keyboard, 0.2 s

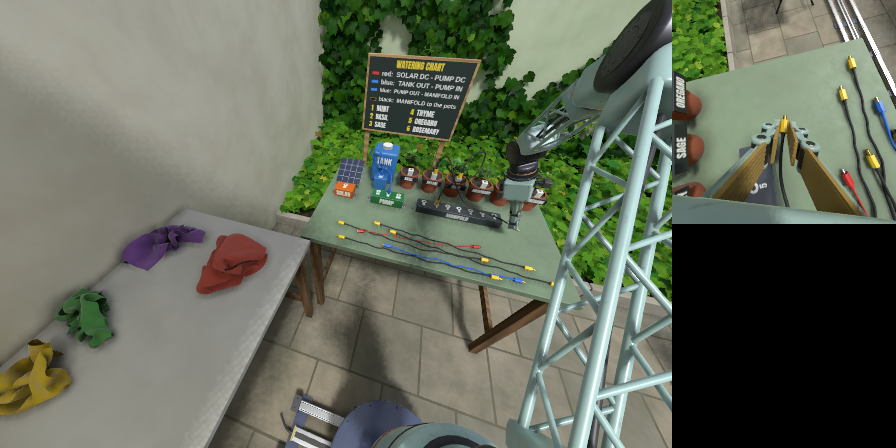R 759 691 659, 35 93 -12, -61 13 -78, 15. Base. Camera 782, 0 73 69, 100 0 0

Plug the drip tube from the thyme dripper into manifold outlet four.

> a20 r9 w4 i6 e3 j4 x15
